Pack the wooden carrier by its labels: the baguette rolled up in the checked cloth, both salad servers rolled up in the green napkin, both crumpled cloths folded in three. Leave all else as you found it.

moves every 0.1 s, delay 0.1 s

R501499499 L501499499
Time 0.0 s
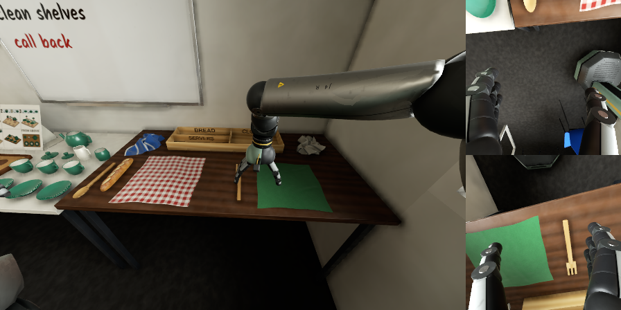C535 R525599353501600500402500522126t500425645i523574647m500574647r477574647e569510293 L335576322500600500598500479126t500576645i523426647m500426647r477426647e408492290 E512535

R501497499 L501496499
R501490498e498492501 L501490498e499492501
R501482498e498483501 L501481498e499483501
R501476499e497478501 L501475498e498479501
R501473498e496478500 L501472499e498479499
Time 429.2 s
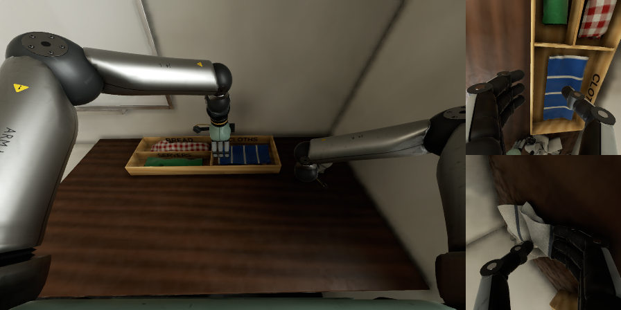C546 R594644368548565558439573468030t500476645i523523646m500523646r477523646e609545306 L491613370500599514499486599056t500538645i523464646m500464647r477464647e435521314 E500546

R508498506t500502500i500499500m500499500r500499500e509506493
R503499502i500500501m500500501r500499500e506507495
R499500500t500506499i500498500m500498500r500498500e503508498
R497501498t500502500i500498500m500498500r500498500
Rt500505500i500495500m500495500r500496500
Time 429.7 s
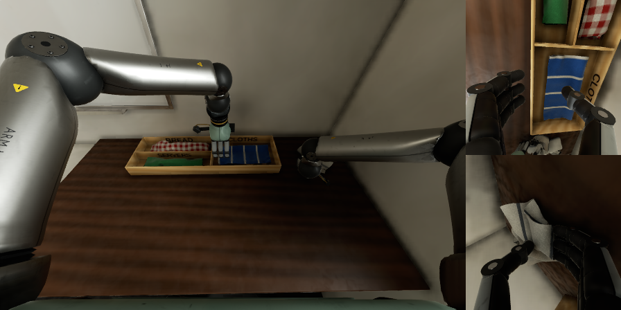C546 R597644371548565558439573468028t500477645i523523647m500523647r477522646e614549302 L491613370500599514499486599056t500538645i523464646m500464647r477464647e434521314 E500546

R497500498i500495500m500495500r500496500
R497500498t500504500i500495500m500495500r500496500
R497500498t500505500i500495500m500495500r500496500
R497500498i500495500m500495500r500496500
R497500498t500504500i500495500m500495500r500496500
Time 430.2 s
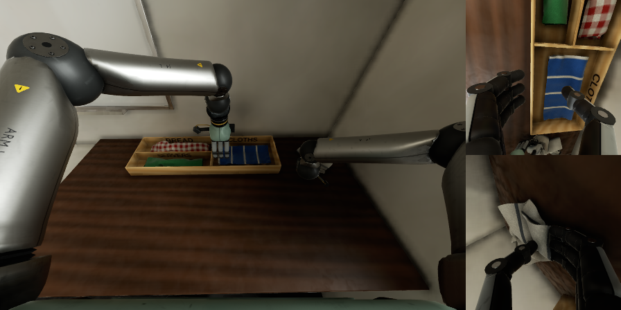C546 R596645370548565559439573469016t500483645i523517647m500517647r477517646e613550303 L491613370500599514499486599056t500538645i523464646m500464647r477464647e435521315 E500546

R497500498t500505500i500495500m500495500r500496500
R497500498i500495500m500495500r500496500
R498500498t500505500i500495500m500495500r500496500
Rt500505500i500495500m500494500r500496500
Rt500505500i500495500m500494500r500496500
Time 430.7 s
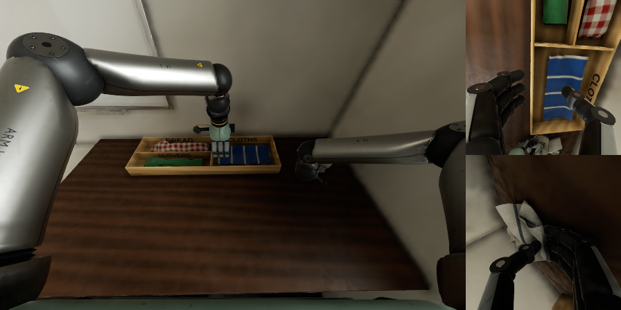C546 R595646370548565559439573469004t500488645i523510647m500510647r477512646e612550303 L491613370500599514499486599056t500538645i523464646m500464647r477464647e435521315 E500546

R499499499t500505500i500494500m500493499r500496500
Rt500506500i500494500m500492499r500495501
Rt500502499i500494499m500496498r500495500
Rr500495500
Rr500494499
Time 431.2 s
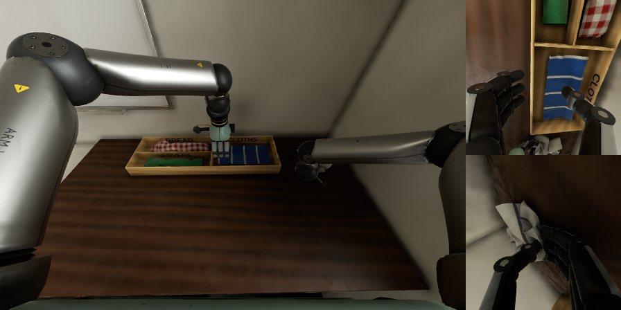C546 R595646370548565559439573469001t500490647i523503647m500509649r477506647e612550303 L491613370500599514499486599056t500538645i523464646m500464647r477464647e435521315 E500546

Rt500511496i500497498m500491497r500497498
Rt500516493i500494497m500488496r500495497
Rt500520490i500492496m500486494r500494496
hold
Rm500485494
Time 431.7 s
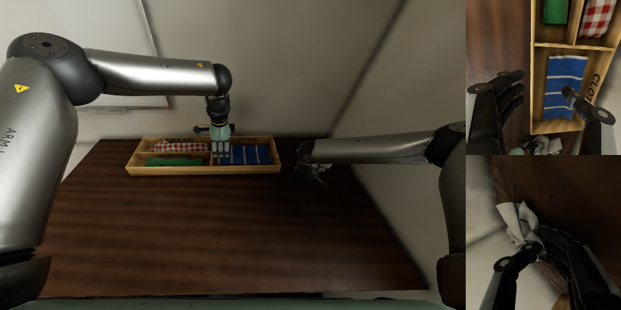C546 R595646370548565559439573469000t500491646i523499645m500509649r477500644e612550303 L491613370500599514499486599056t500538645i523464646m500464647r477464647e435521315 E500546

Rt500518491
hold
R499498499
R499493499i500498499
R499486499
R498481499
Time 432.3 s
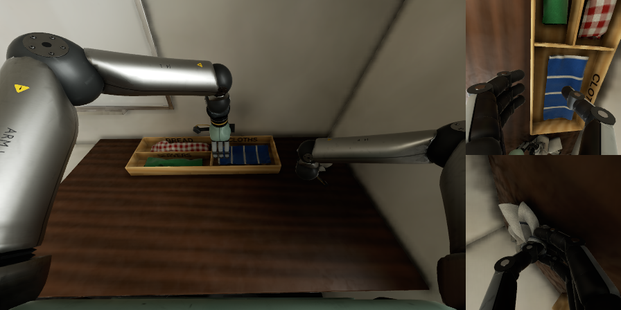C546 R595645370548565559439573468000t500493645i523496644m500511649r477497643e613550303 L491613370500599514499486599056t500538645i523464646m500464647r477464647e435521314 E500546

R498478499500499500500
R497476498497497501500
R496474497493494501500
R494470496490492501500
R493468495490492501500e506477490
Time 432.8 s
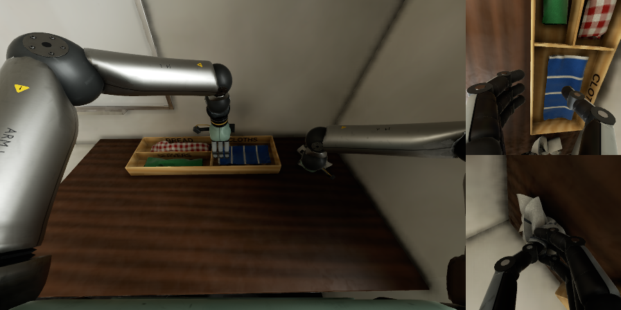C546 R594633369543570557441570460000t500493645i523496644m500511649r477497643e617544299 L491613370500599514499486599056t500538645i523464646m500464647r477464647e435521314 E500546

R490466495490493501500e504478491
R488465494490493501500e501475492
R487463493490492502500e496469493
R487463492490492501500e495469493
R487463492490493501500e492468493
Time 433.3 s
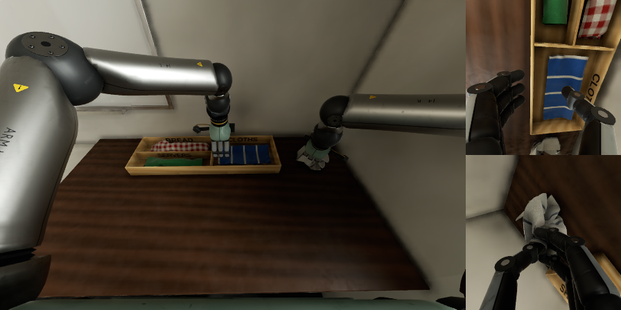C546 R588614366533581548446558439000t500494645i523496644m500511649r477497643e619529293 L491613370500599514499486599056t500538645i523464646m500464647r477464647e435521314 E500546

R486464492490493501500e490469493
R486463492492491501500e492470490
R485463491494490501500e495475489
R485464490495490501500e495475487
R485465490495490502500e493476487
